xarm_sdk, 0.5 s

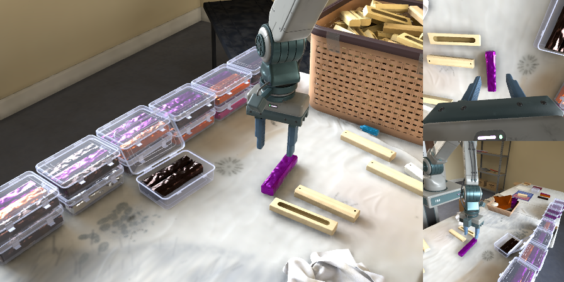R 549 -136 91, 0 -1 -100, 99 15 -1, 53. Camera 181 566 641, 50 -66 -56, -81 -59 -3
arm.set_servo_cartesian([549.3, -136.2, 90.7, -179.7, 0.7, 98.8])
arm.set_gripper_position(411)

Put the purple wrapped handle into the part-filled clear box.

arm.set_servo_cartesian([551.0, -138.1, 74.8, -180.1, 0.6, 95.5])
